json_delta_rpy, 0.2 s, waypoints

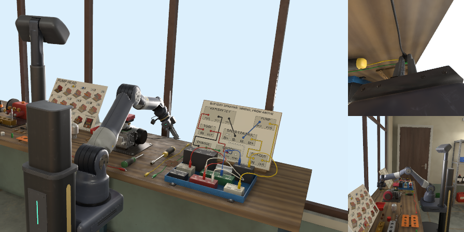R 726 -76 48, 24 -51 -82, 94 33 7, 10. Base. Camera -975 -823 674, 88 40 -26, 43 -90 7

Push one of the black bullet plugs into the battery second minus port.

{"arm": {"position": {"x": 11.1, "y": -10.4, "z": 113.6}, "rotation": {"roll": 10.0, "pitch": -13.1, "yaw": -4.0}, "grip": 0.00}, "base": {"forward": -0.1, "left": -0.2, "turn_left": 0.0}}
